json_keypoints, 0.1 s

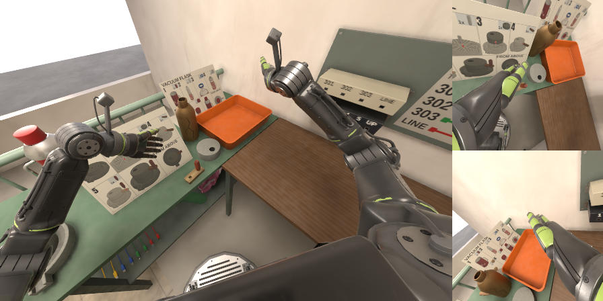R 618 -245 411, 69 52 -51, 62 -79 2, 30, tips 56 104 74, 27 143 97, 5 154 102, -17 145 98, -39 121 88. L 487 71 285, -2 -89 -45, -75 -28 59, 29, tips 56 -104 74, 27 -143 97, 4 -153 102, -17 -145 98, -40 -123 85. Base. Head -15 48. Camera 99 -21 654, 64 -17 -75, -26 -97 0
{"right": {"points": [535.4, -307.6, 471.7, 602.3, -225.4, 410.2, 632.9, -264.4, 411.3], "thumb": [55.6, 103.9, 74.3], "index": [26.7, 143.3, 96.6], "middle": [4.7, 153.9, 101.8], "ring": [-17.4, 144.7, 97.7], "little": [-39.3, 121.0, 87.8]}, "left": {"points": [489.6, 177.9, 339.6, 468.9, 63.9, 300.1, 506.0, 77.8, 270.9], "thumb": [55.9, -103.9, 74.4], "index": [26.6, -143.2, 97.3], "middle": [4.3, -153.1, 101.9], "ring": [-17.4, -144.9, 97.6], "little": [-39.8, -123.1, 85.2]}, "base": [0.0, 0.0, 0.000], "head": [-0.262, 0.844]}

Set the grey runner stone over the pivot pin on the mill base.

{"right": {"points": [539.7, -278.6, 427.1, 606.5, -193.6, 369.4, 635.8, -233.7, 365.6], "thumb": [55.1, 103.6, 75.2], "index": [26.6, 143.4, 96.6], "middle": [4.8, 153.8, 101.8], "ring": [-17.3, 144.9, 97.5], "little": [-39.7, 123.1, 85.0]}, "left": {"points": [512.6, 154.8, 316.3, 493.3, 39.5, 279.7, 529.7, 53.5, 249.7], "thumb": [55.8, -104.2, 74.5], "index": [26.6, -143.3, 97.2], "middle": [4.1, -153.5, 101.5], "ring": [-18.1, -144.4, 97.8], "little": [-39.4, -122.9, 85.2]}, "head": [-0.265, 0.844]}
